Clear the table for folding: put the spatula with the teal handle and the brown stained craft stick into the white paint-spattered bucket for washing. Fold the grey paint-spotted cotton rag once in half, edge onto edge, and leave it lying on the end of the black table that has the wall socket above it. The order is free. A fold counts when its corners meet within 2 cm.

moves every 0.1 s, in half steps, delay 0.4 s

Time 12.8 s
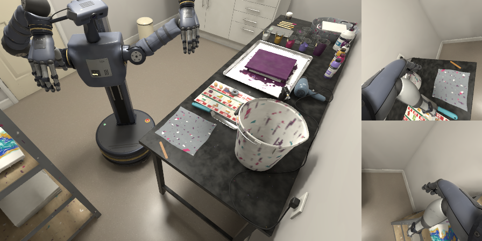C548 R395606394500600500513500401096t515488623i521606624m504606625r487607622l472604602e330603445 L504607457500600500487500599096t515512623i521394624m504394625r487393622l472396602e504615536

hold
Lm500502500
Li498500500m500519499r500511501l500502501
Li496500500m500544485r500542494l502524507
Li495500500m502556462r502564467l506554496
Lm502542456r503552448l507562468
Li498500500m502519468r502523454l504539454
R500500500 Lr501504475l502512462
Lm500501493
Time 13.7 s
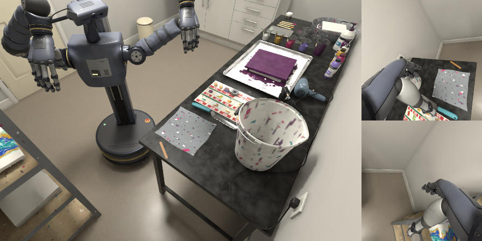C548 R395606394500600500513500401096t515488623i521606624m504606625r487607622l472604602e330603445 L504607457500600500487500599087t515512623i518395624m504426618r487421620l473410608e504615536

Lt500499500i500501500m500500495r500500497
L495514491500506500500t500491501i499509501r500500498l500500498
L491538475500516498500t500487501i500511501
L492540473500516498500t500486499i500515496
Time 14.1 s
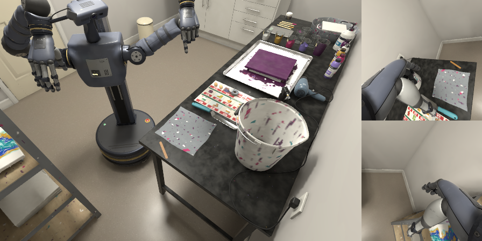C548 R395606394500600500513500401096t515488623i521606624m504606625r487607622l472604602e330603445 L504607457500600500487500599072t515512623i516395624m506456579r490459570l478461565e504615536

L496520486t500488494i500514490
Lt500487486i501515483
Lt501489485i501511487
L498498500t501489488i501510492
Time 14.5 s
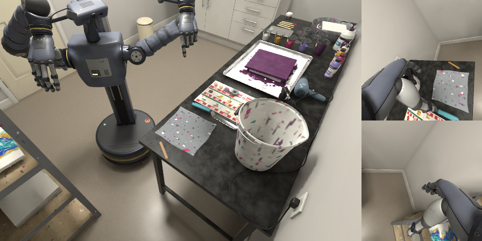C548 R395606394500600500513500401096t515488623i521606624m504606625r487607622l472604602e330603445 L503613454501600500495500600056t515502624i515405625m506456574r490460566l478461560e506618535

L500500498500502500500t501488494i501510498
Li501505500
L502500500t500496499i500505500
L504504501i500502500
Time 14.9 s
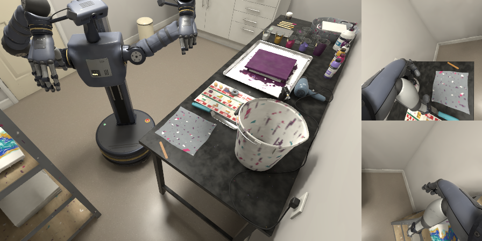C548 R395606394500600500513500401096t515488623i521606624m504606625r487607622l472604602e330603445 L503614453501600500496500600031t516486610i516424609m506456574r490460566l478461560e507619535

L510508503
L516514502498502502500t500498500e505512507
L522520501499502504500t500499500i500502500e505514509
L526526500499504504500t501495499i501506498m500500498r500499498l501500498e507520509
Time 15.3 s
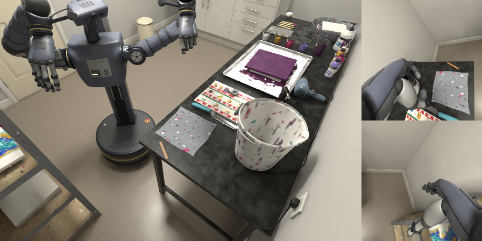C548 R395606394500600500513500401096t515488623i521606624m504606625r487607622l472604602e330603445 L503614453501600500497500600017t517476606i517431608m506456574r490460566l478461560e507619535

L528532500499504504500t500499500i500501500m501500500r500499500l501500500e509524509
L532538500499506504500t501499500i500499500m500500501r500500501e510528511
L534544497497508504500l500500501e511532509
L535552493497508506500e513538506
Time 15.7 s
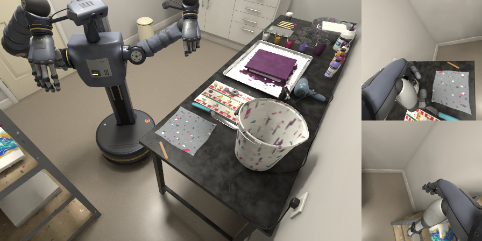C548 R395606394500600500513500401096t515488623i521606624m504606625r487607622l472604602e330603445 L507617453499600499498501600016t516475606i517433608m506457574r490460566l478461560e508622536

L533558492497510506500i500499500e513540506
L531564488497512506500e513544504
L526570482497514506500e514544496
L521576475497516506500e513546492
